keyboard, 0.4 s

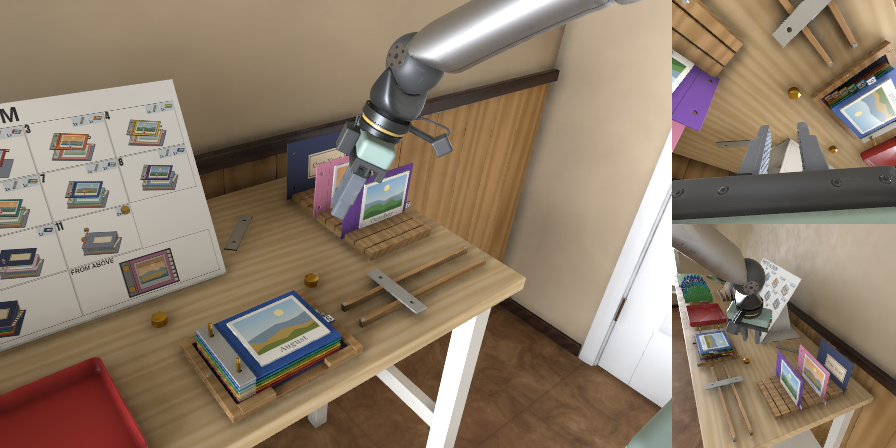R 29 407 699, -38 92 -6, 0 -7 -100, 28. Camera 536, 3 53 84, 100 -6 0

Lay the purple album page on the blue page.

> d48 r15 w73 i1 q18 j7
